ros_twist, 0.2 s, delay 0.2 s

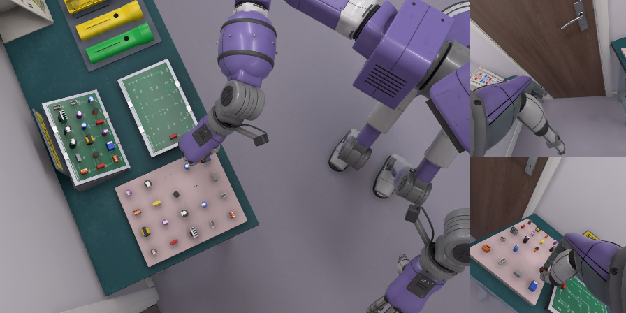R 460 -438 871, 5 -1 -100, 90 -44 5, 2, tips 15 34 125, 16 58 126, 6 44 69, -10 41 62. L 502 20 1020, 0 0 -100, -100 0 0, 96, tips 15 12 123, 21 -106 124, 4 -106 125, -13 -107 122. Base. Camera 638 -261 2048, -18 -9 -98, -53 85 2

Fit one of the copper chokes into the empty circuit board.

right_twist: {linear: {x: -0.027, y: -0.093, z: 0.004}, angular: {x: -0.57, y: 0.28, z: 0.12}}
right_gripper: {position: 0.001}
right_thumb: {thumb_x: 0.000, thumb_y: 0.000, thumb_z: 0.000}
right_index: {index_x: 0.000, index_y: 0.000, index_z: 0.000}
right_middle: {middle_x: 0.000, middle_y: 0.000, middle_z: 0.000}
right_ring: {ring_x: 0.000, ring_y: 0.000, ring_z: 0.000}
left_twist: {linear: {x: 0.000, y: 0.000, z: 0.000}, angular: {x: 0.00, y: 0.00, z: 0.00}}
left_gripper: {position: 0.096}
left_thumb: {thumb_x: 0.000, thumb_y: 0.000, thumb_z: 0.000}
left_index: {index_x: 0.000, index_y: 0.000, index_z: 0.000}
left_middle: {middle_x: 0.000, middle_y: 0.000, middle_z: 0.000}
left_ring: {ring_x: 0.000, ring_y: 0.000, ring_z: 0.000}
cmd_vel: {linear: {x: 0.000, y: 0.000}, angular: {z: 0.00}}
